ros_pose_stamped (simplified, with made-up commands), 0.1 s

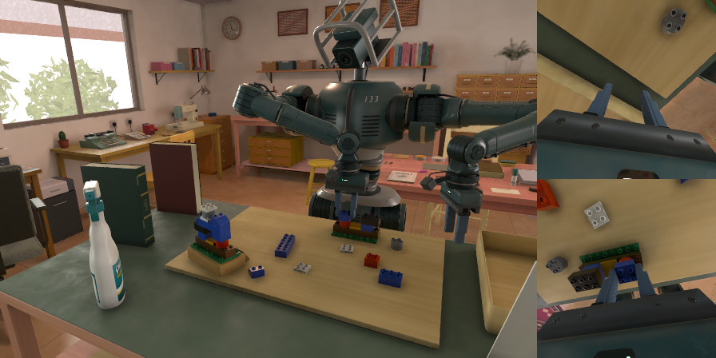R 313 45 81, -1 0 -100, 0 -100 0, 30. L 341 322 86, 0 0 -100, -93 -37 0, 50. Base. Camera 1236 281 474, -85 -44 -29, -46 89 -3
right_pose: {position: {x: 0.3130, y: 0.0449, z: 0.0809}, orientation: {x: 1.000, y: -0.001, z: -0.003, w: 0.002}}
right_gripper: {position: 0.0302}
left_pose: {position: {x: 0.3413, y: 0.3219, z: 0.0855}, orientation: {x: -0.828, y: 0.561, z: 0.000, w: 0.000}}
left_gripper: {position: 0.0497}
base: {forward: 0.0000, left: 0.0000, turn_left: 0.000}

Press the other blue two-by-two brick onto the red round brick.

right_pose: {position: {x: 0.3129, y: 0.0449, z: 0.0818}, orientation: {x: 1.000, y: 0.000, z: -0.002, w: 0.001}}
right_gripper: {position: 0.0000}
left_pose: {position: {x: 0.3411, y: 0.3219, z: 0.0857}, orientation: {x: -0.828, y: 0.561, z: 0.000, w: 0.000}}
base: {forward: -0.0001, left: -0.0001, turn_left: 0.000}
